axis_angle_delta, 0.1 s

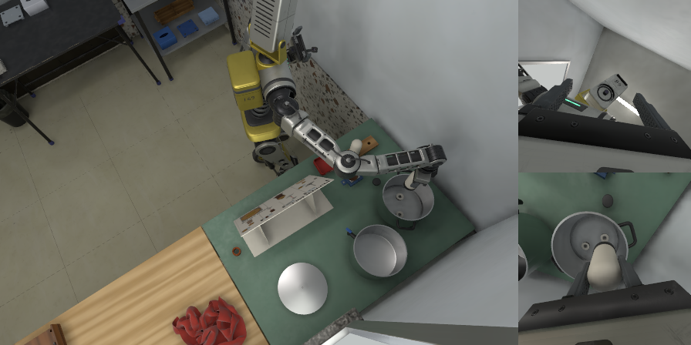R 492 -521 227, 0 0 -100, 52 86 0, 47. L 219 149 366, 10 -47 88, -10 87 47, 110. Base. Camera -82 -913 1525, -1 40 -92, 97 -20 -10

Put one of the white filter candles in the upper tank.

right position: 0.0 0.0 -1.5; gripper: 3.7
left position: 0.0 0.0 0.0
base: 0.0 0.0 0.0
